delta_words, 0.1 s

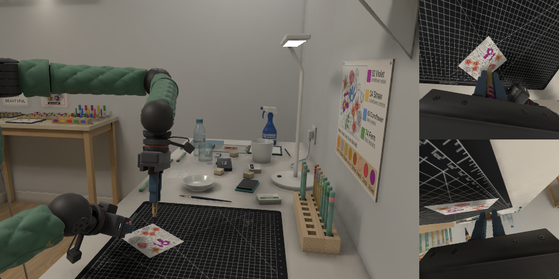R -218 415 781, 33 55 77, -92 0 40, 13. L -141 336 796, -3 98 -20, -16 -20 -97, 12. Base. Camera 457, 0 22 97, 100 0 0

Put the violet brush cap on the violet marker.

R right 13 up 32 near 20 tipaway 2 ccw 4 close 13 L right 1 up 19 away 6 tipnear 15 tipleft 2 close 12 B500500500
